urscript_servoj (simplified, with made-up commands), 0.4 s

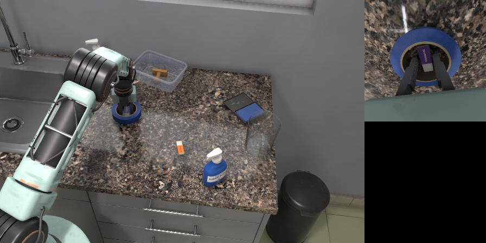R joints 22 57 21 80 -24 48 -5, 669 -98 0, 0 0 -100, 21 -98 -1, 30. Torso joints 263. Camera -277 -407 1049, 66 6 -75, 12 -99 2
servoj([0.3778, 0.9900, 0.3657, 1.4010, -0.4116, 0.8293, -0.0932])
rq_move(161)
set_torso([0.263])

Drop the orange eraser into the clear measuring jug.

servoj([0.3939, 0.9260, 0.3815, 1.4127, -0.3903, 0.8808, -0.1106])
